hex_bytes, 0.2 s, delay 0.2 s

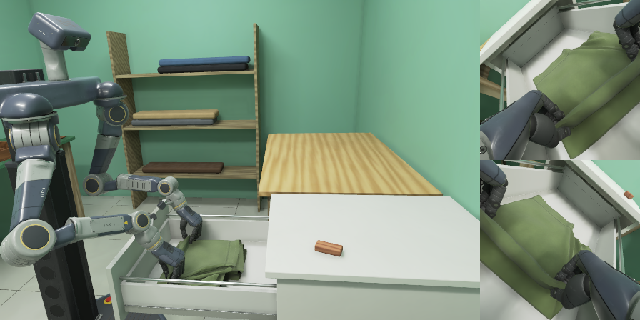R -256 693 925, -12 99 6, 99 12 3, 4, tips 15 29 125, 21 48 125, 3 49 125, -13 47 122, -28 49 109. L -228 691 1138, -13 99 -3, -95 -12 28, 4, tips 18 -30 125, 22 -51 126, 2 -48 125, -13 -47 122, -28 -49 109. Base. Camera 747, -1 30 95, 100 4 0

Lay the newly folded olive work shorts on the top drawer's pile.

8027F88078178037FEFFF8008008008008008008008008008008008008008008007F9804802800800800FFF800800800800800800800800800800800800800800800800800800
